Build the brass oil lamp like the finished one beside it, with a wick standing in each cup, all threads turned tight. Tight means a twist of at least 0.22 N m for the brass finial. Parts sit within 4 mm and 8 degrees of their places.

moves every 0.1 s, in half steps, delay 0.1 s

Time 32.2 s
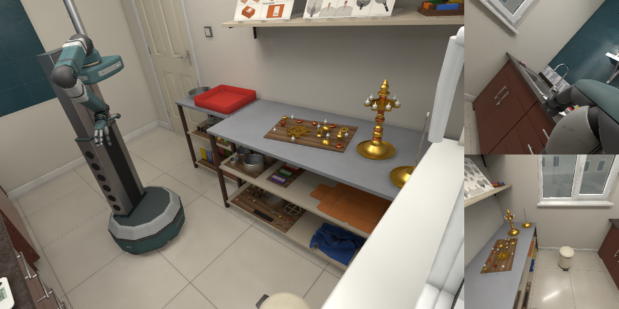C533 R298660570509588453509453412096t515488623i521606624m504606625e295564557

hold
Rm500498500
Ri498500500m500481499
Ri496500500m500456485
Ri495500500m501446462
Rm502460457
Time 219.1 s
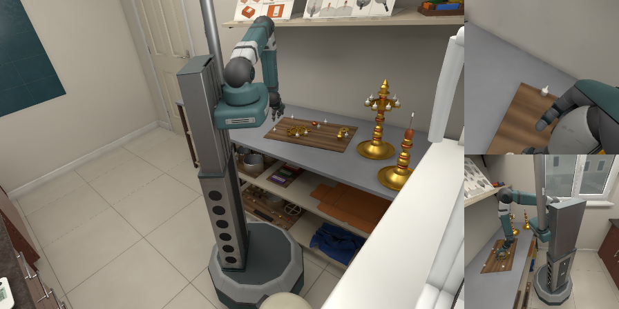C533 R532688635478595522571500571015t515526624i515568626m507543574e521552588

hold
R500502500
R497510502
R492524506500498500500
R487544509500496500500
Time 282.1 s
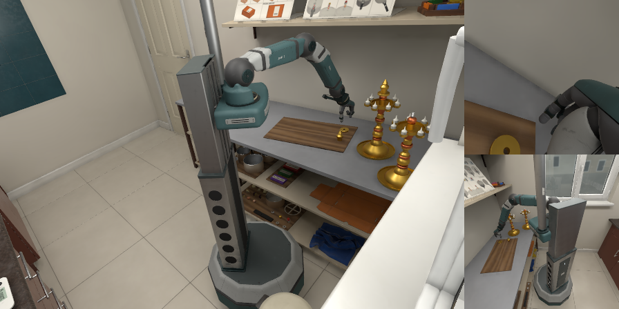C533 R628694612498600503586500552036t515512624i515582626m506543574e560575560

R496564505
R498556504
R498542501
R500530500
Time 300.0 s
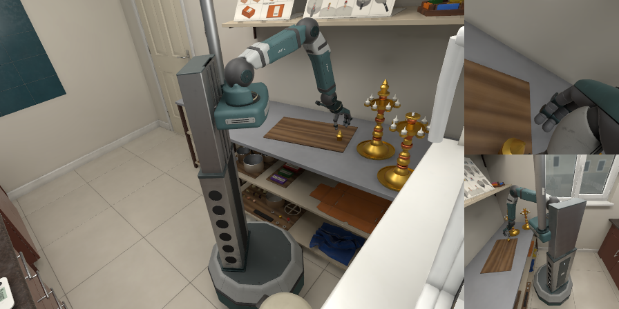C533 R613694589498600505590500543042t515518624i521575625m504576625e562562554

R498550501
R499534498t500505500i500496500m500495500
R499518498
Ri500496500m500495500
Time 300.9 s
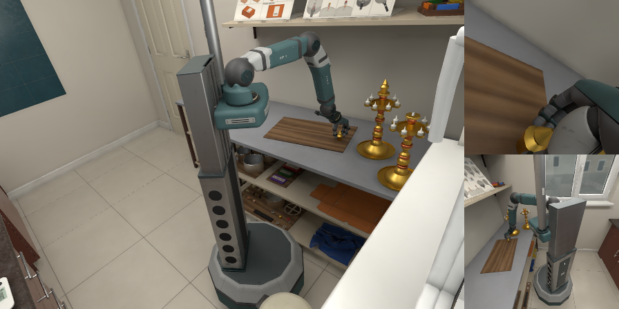C533 R613704589498600505590500544032t515521624i521569625m504568625e563570555

Rt501516496i500494498m500496498
Rt501511498i500495499m500496499
Rt500510498i500493499m500495499
hold
hold
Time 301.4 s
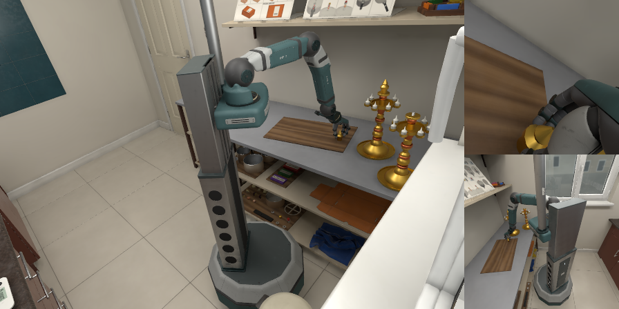C533 R613704589498600505590500544030t515524624i521569625m504568625e563570555

hold
R500492500
R500482500
R500462500
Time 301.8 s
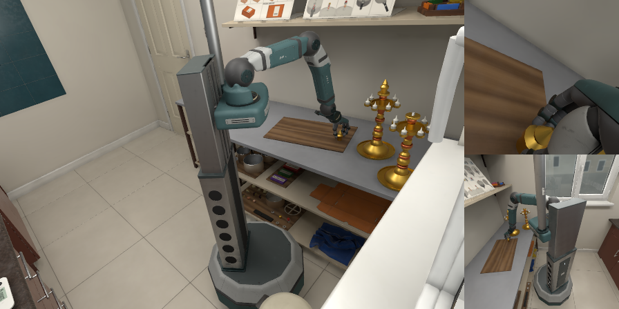C533 R613703589498600505590500544030t515524624i521569625m504568626e563568555

R498444494
R495424476500504500500t501512497
R491414454500508500500t501513497i499492498m501494498
R486418431500510500500t501515497i499491498
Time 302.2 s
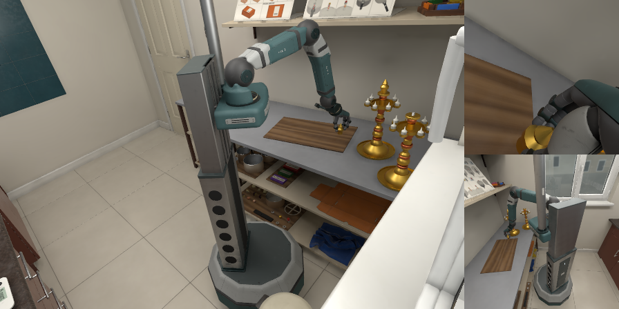C533 R612688584498600505591499541029t515524624i521569625m504568626e561553552

R482432414498514501500
R481438407500516503500
R482440404498518501500t501515496i500490497
R483440403500518500500
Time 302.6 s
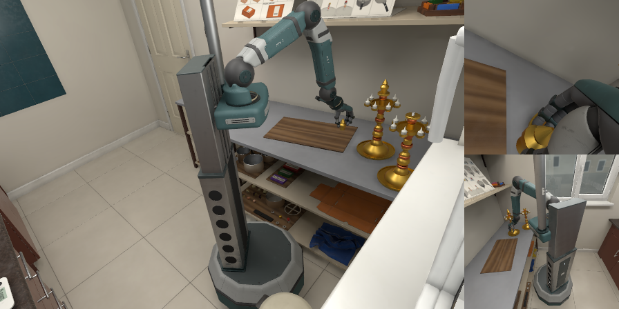C533 R608674565499600505595500530029t515524624i521569625m504568626e559537541

R486440403500518500500
R493438403498520501500
R500436403498522501500
R510436403498522501500
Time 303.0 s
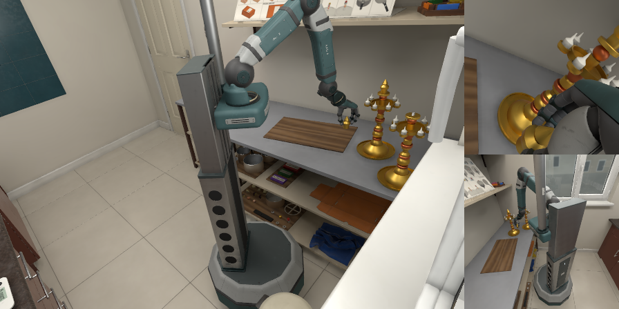C533 R607659543500600506599500514029t515524624i522568625m504568626e554524528

R522438405498522501500
R533438406498522501500
R542438409500520500500
R552438415500518500500
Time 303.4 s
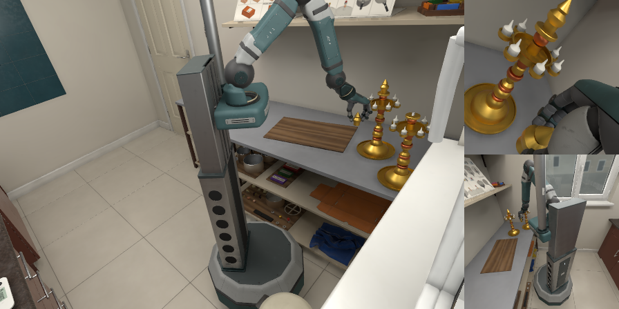C533 R613647527500600506600500500029t515524624i522568625m504568626e548515517

R558440417500518500500
R563442421500516500500
R565442423500514500500
R566442424500514500500
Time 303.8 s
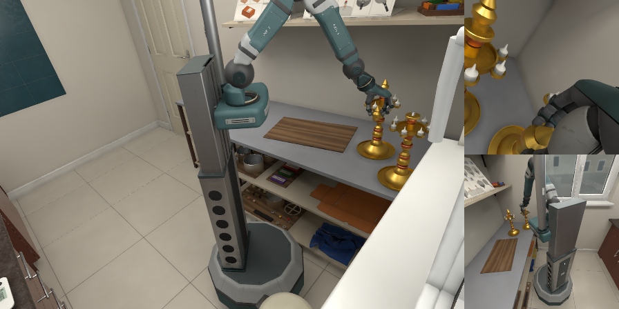C533 R627635511500600506599500488029t515524624i522568625m504568626e545512510

R566442424499512498500
R561448431499510498500
R554454438500510500500
R540466453500508500500
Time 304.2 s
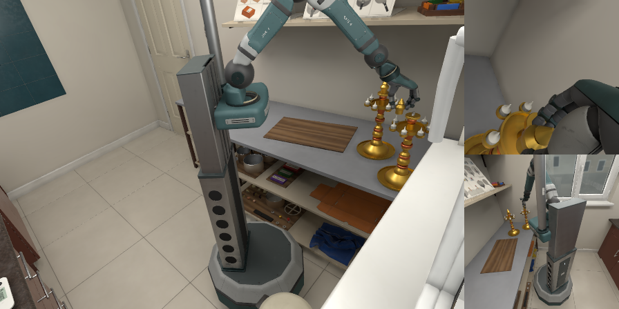C533 R640624496501600505598501479029t515524624i522568625m504568626e545513505

R525476469
R511486484499502498500
hold
hold
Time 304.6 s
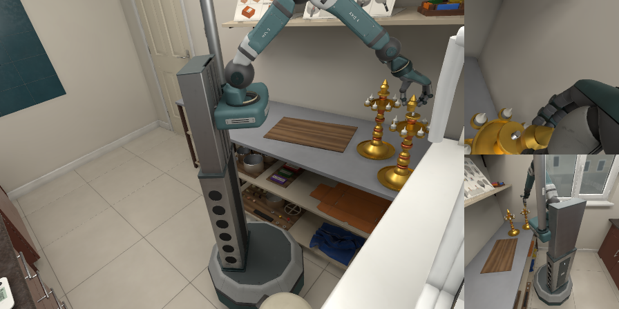C533 R644621492501600505597500477029t515524624i522568625m504568626e546513504

hold
R510502503
R518504507500498500500
R523506511
R520506510500498500500
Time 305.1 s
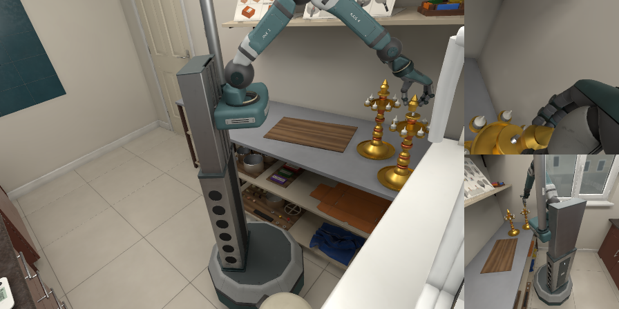C533 R646621493501600505598500478029t515524624i522568625m504568626e548515504

R512506506
R504508502
R500508500
R498508501
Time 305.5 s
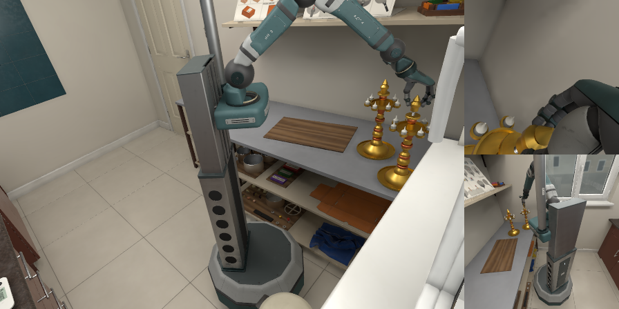C533 R649623494501600505598500479029t515524624i522568625m504568626e550517504

R498512501t502516497i499491498
R499516498
R499512498
hold
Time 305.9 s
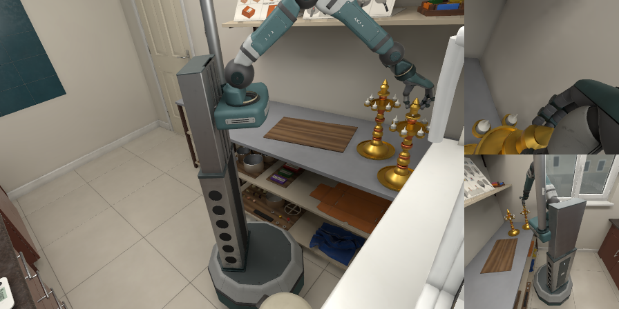C533 R648626494501600505598500479029t516524625i522569625m504568625e551518504

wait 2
Rt500508498i499495499m500497499
Rt500501500i500500501m500499500
Rt500498500i500502500m500502500
Rt500496500i500504500m500504500
Rt500490499i500510499m500511499
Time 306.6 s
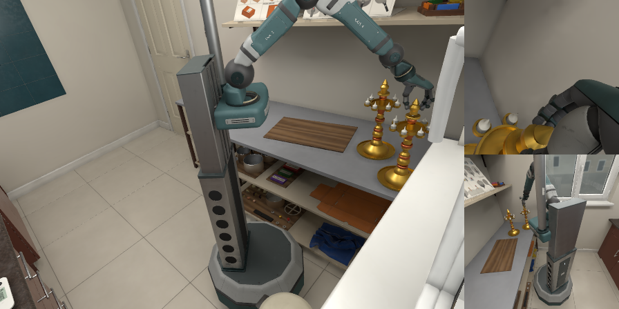C533 R648626494501600505598500479034t516522625i521572626m504570626e551518504

Rt499490500i500511500m500511500
Rt499494500i500506500m500507500
hold
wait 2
R503500500500498507500
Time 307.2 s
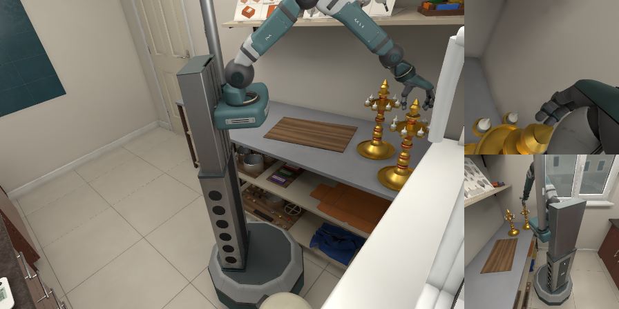C533 R648626494501600505598500479052t515513625i522581626m504580625e551518504

R506500501501498519500
R507500500502494533500
R512498499500488547500
R513498501500478554500
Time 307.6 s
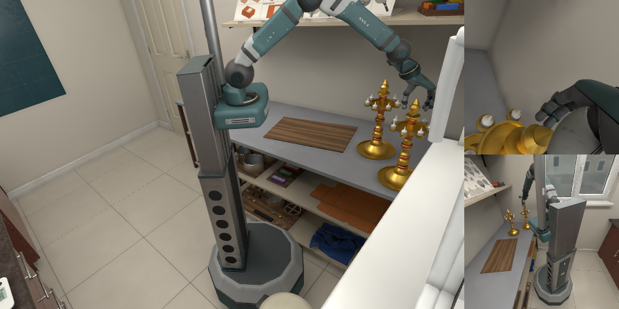C533 R649626494483598505597518482052t515513625i522581626m504580625e556525503

R512500503499466556500
R508502504500462550500
R505500504501464542500
R502498506500460527500t500504500i500499500m500499500
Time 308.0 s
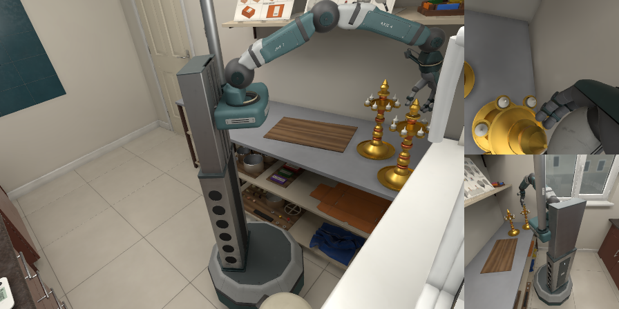C533 R650626495447585496585553504052t515513625i522581626m504580625e569547503

R498498507499448513500t500509499i499496499m500498499
R496498508500428503500t500504500i500499500m500499500
R493498510500406500500t500507499i500496500m500497500
R490498510500392500500t500498500i500498500
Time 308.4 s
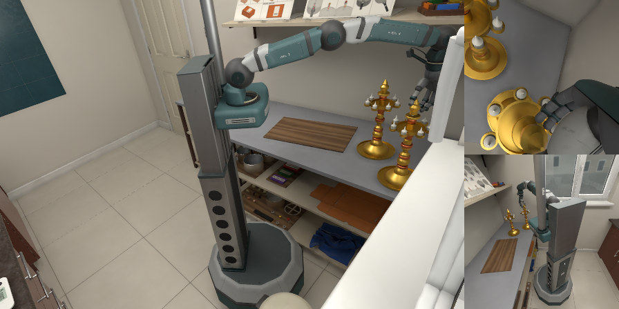C533 R649626495448580470569560540045t515519624i521579625m504579625e571552505

R489500508500386500500t500497500
R489500506500384500500
R487498502500384500500
R486498501500384500500
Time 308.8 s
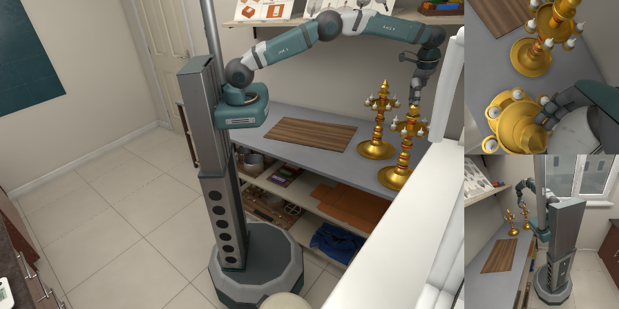C533 R648626496488580441516560578044t515517624i521576625m504577625e567542508

R486498498500384500500
R488500494500386500500
R490500490500384500500
R492500489500396500500t500505500i500496500m500495500
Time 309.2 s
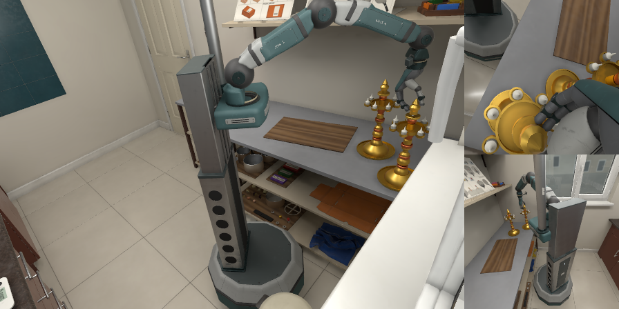C533 R648626495542580457445561557044t515517624i521576625m504577625e562532508

R494500492500416503500
R496500495501446502500i500496500m500495500
R500500497500476500500t500504500i500496500m500495500
Ri500496500m500495500
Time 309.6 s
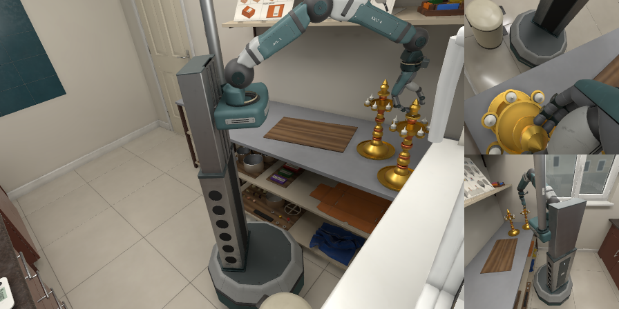C533 R647626495556580478426560530035t515522624i521572625m504571625e560530507

Rt500503500i500499500m500498500
Rt500502500i500499500
Rt500507499i500496499m500498499
Rt501511497i500492498m500496498
R501500502500514500500t501512497m500495498
R501500504500540500500i500491498m500494498
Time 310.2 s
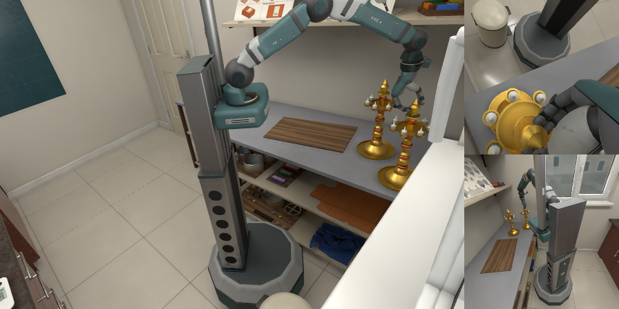C533 R647626495556580477426560530030t515525624i521570625m504570625e560530507

R503498508500570500500m500494499
R507498510500596500500
R510498510500612500500
R513500508499616498500
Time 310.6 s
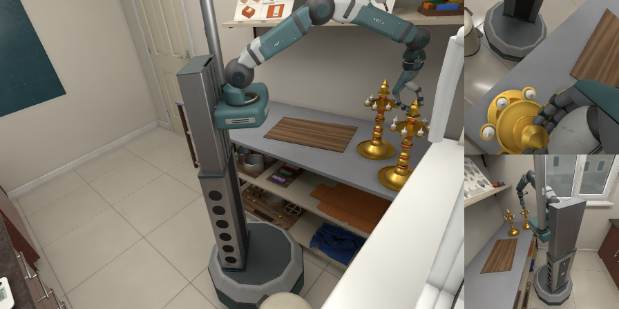C533 R648626495534580451454560565030t515525624i522570625m504569625e564536509

R514500505499618498500
R513498501499618498500
R513498498500618500500
R514498495500616500500
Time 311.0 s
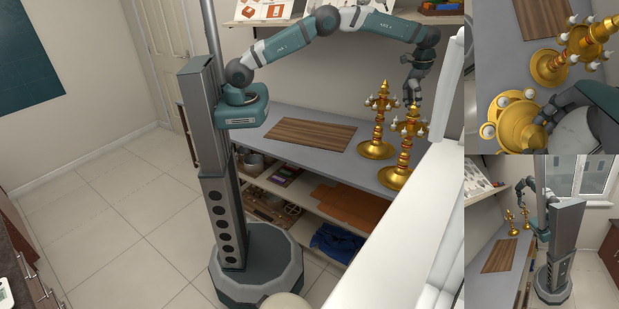C533 R648626495484580442521560577030t515525624i522569625m504569625e569547507

R511498492499618498500
R510498490499618498500
R507498490500618500500
R505498486500618500500
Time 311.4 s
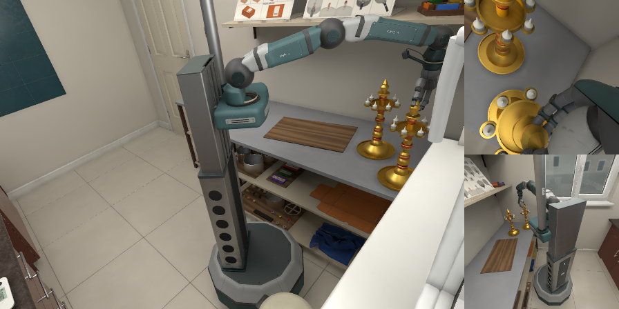C533 R649626495445580475572560534030t515524624i522569625m504569625e571554504

R502498486499618498500
R499498486499616498500
R495498486500616500500
R493498488500618500500
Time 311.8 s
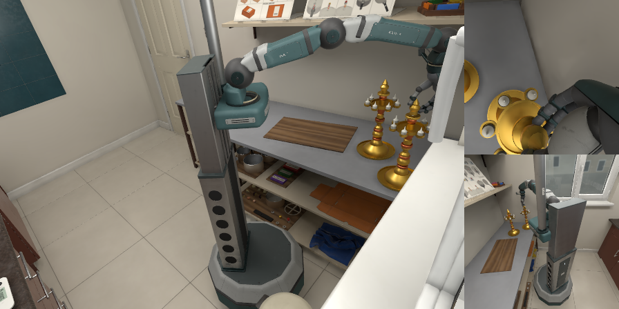C533 R649626494445580526572560466030t515524624i522569625m504569625e569548500

R490498490500618500500
R488498491500618500500t503512497
R488498494500618500500
R486498498500616500500
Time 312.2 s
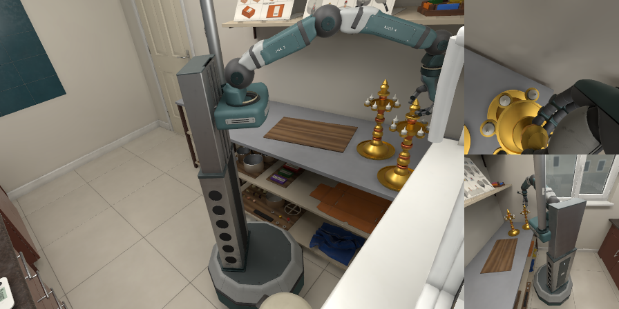C533 R649626494485580558520560423030t515524624i522569625m504568625e564537499

R486498501500618500500
R488498504500618500500
R489498506501618502500
R489498508501616502500
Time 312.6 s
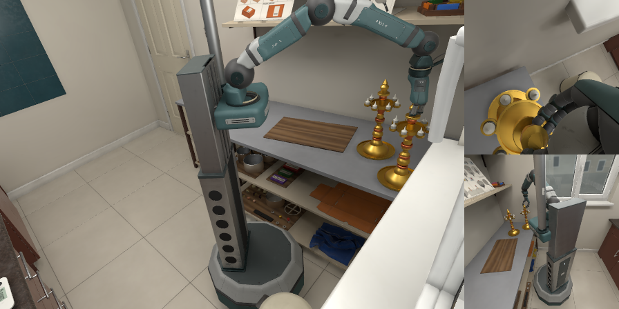C533 R648626494535580549454560435030t515524624i522569625m504569625e560530502

R492498509500606500500
R496498508500586500500
R498498507501556502500t501506499i499496499m500497499
R498498501500524500500t499500500i500499500m500499500
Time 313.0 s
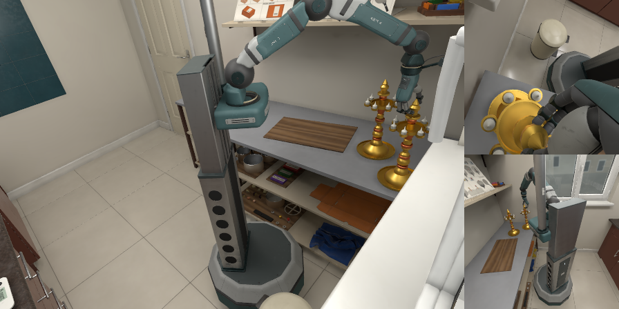C533 R647626494559580515423560481030t516524624i522569625m504569625e559528505

R500498500500506500500t500498500i500502500m500502500
Rt500496500i500504500m500504500
Rt500494500i500506500m500508500
Ri500506500
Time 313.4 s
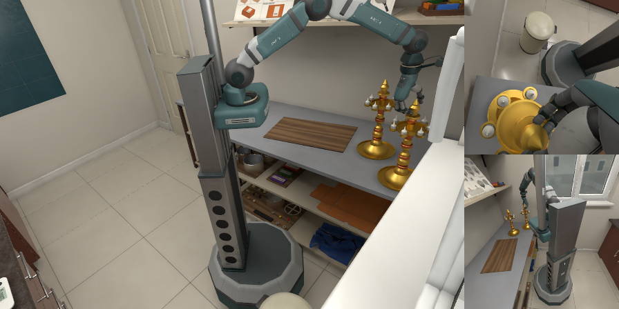C533 R647626494559580511422560485036t515521624i522573625m504572626e559528505

Ri499503500
Rm500500499
R500500497500486500500
R501500494500460500500
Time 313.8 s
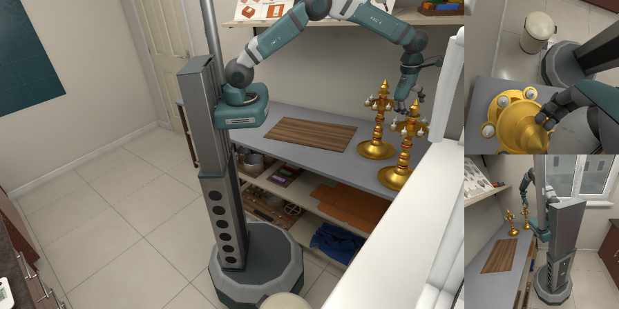C533 R647626494559580512422560484045t515517624i521577625m504577625e559528505

R503500490500430500500
R507500490500404500500
R510500490500388500500
R511502492500384500500
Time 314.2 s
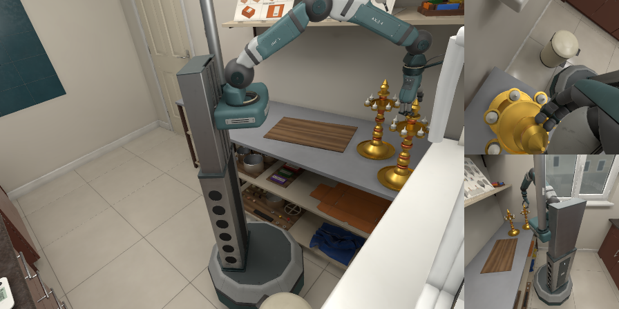C533 R648626493538580547449560438045t515517624i521577625m504576625e560530502

R512500496500382500500
R514500499500382500500
R514500502500382500500
R512500503499382498500
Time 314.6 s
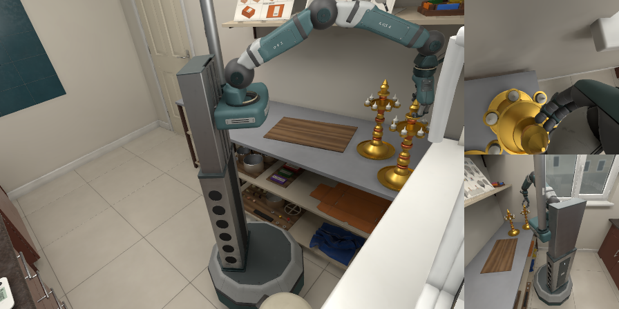C533 R649626493495580560506560420045t515517624i521577625m504576625e564539499

R512500506500384497500
R510500510500382500500
R507500512500382500500
R505500514500382500500
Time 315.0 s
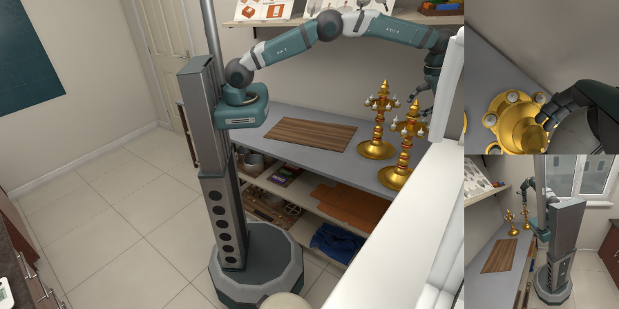C533 R650626494451580535565560454045t515517624i521577625m504576625e569549500

R501500514500384500500
R498500514500384500500
R497500512500382500500
R494500512500382500500
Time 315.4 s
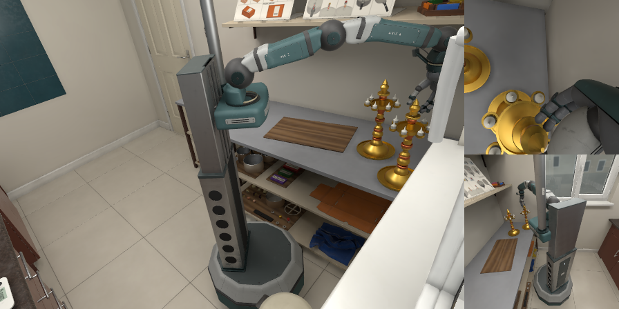C533 R650626495442580485577560520045t515517624i521577625m504576625e571554504

R490500510500382500500
R489498508500382500500
R486498505500382500500
R485498503500384500500
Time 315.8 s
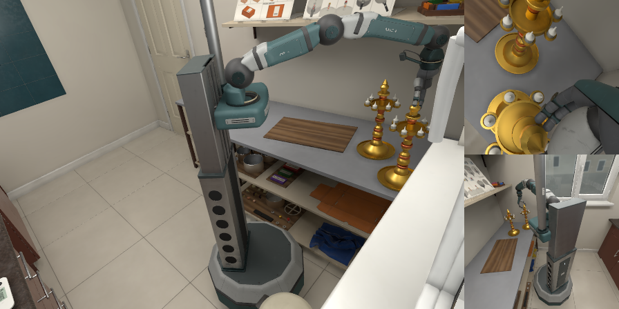C533 R649626496475580445534560572045t515517624i521577625m504576625e568545508

R486498501500384500500
R485500496500384500500
R487500492498382501500
R490500490500382503500
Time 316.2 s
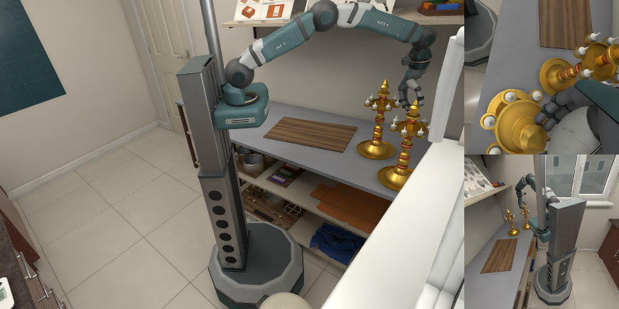C533 R648626495526580445467560573045t515517624i521577625m504576625e563535509

R493500490500394503500t500505500i500496500m500496500
R494500492500416500500
R496498495500444500500i500496500m500496500
R499500498500476500500t500504500i500496500m500496500
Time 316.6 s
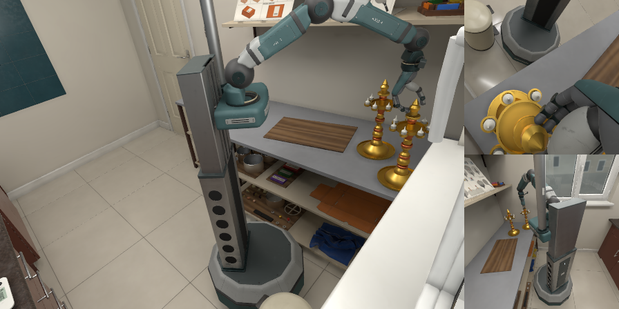C533 R647626495555580475428560533037t515521624i521574625m504573625e560530507

R502500499500494500500i500496500m500496500
Rt500503500i500496500m500496500
Rt500499500i500501500m500501500
Rt500504499i500497499m500499499
Rt501510498i500494499m500498499
